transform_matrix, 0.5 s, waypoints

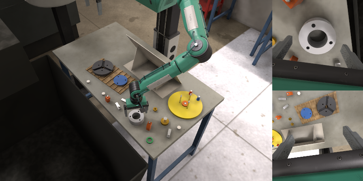R 500 6 1400, 0 0 -100, 0 -100 0, 110. L 559 424 931, 0 0 -100, 88 -48 0, 110. Base. Camera 1043 1001 2023, -42 -50 -76, -76 65 -1
right matrix: 1.000 0.000 -0.001 0.500 0.000 -1.000 -0.003 0.006 -0.001 0.003 -1.000 1.400; gripper: 0.110
left matrix: 0.482 0.876 0.004 0.559 0.876 -0.482 0.001 0.424 0.003 0.003 -1.000 0.931; gripper: 0.110
base: 0.000 0.000 0.000

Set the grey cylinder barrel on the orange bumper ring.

right matrix: 1.000 0.000 -0.001 0.501 0.000 -1.000 -0.002 0.005 -0.001 0.002 -1.000 1.400
left matrix: 0.483 0.876 0.000 0.559 0.876 -0.483 -0.002 0.423 -0.002 0.001 -1.000 0.883
